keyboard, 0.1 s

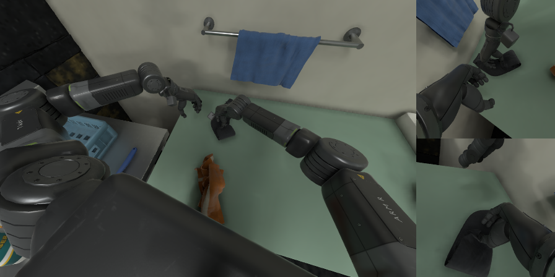R 58 554 470, 0 100 1, -34 -1 94, 25, tips 14 26 125, 21 66 125, 4 66 125, -13 67 122, -28 69 109. L -82 446 436, 0 100 0, -85 0 -52, 46, tips 15 -16 124, 21 -77 125, 4 -77 125, -13 -78 121, -28 -80 109. Base. Head 26 54. Camera 578, -1 83 55, 100 1 0

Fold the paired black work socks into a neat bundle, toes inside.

R> a3 r1 w8 i1 z5 thumb 0 -1 0 index 0 2 0 middle 0 1 0 ring 0 1 0 little 0 2 0
